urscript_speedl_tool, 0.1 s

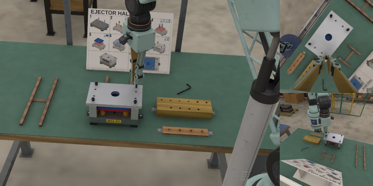R 32 899 1221, 0 100 -1, -47 1 88, 10. Base. Camera 1069, 3 63 78, 100 -5 0

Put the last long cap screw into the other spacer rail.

speedl(in_tool([0.000, 0.004, 0.056, 0.00, 0.00, 0.00]), a=5)
rq_move(255)
set_base([0.000, 0.000, 0.00])
